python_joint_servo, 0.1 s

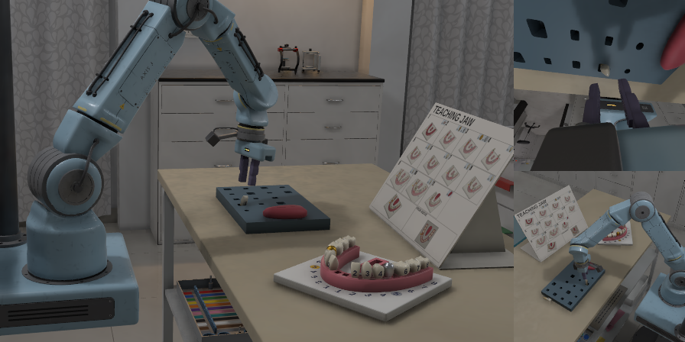R joints -18 31 16 106 -24 60 0, 464 238 90, -11 -2 -99, 37 -93 -2, 25. Torso joints 523. Base. Camera 41 -1372 494, 26 94 -23, 96 -26 3
arm.servo_j([-0.309, 0.542, 0.287, 1.842, -0.415, 1.041, -0.001])
arm.gripper.move(0.025)
torso.move(0.523)
base.move(0.000, 0.000, 0.000)

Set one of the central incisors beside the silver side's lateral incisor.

arm.servo_j([-0.309, 0.545, 0.286, 1.844, -0.415, 1.035, 0.001])
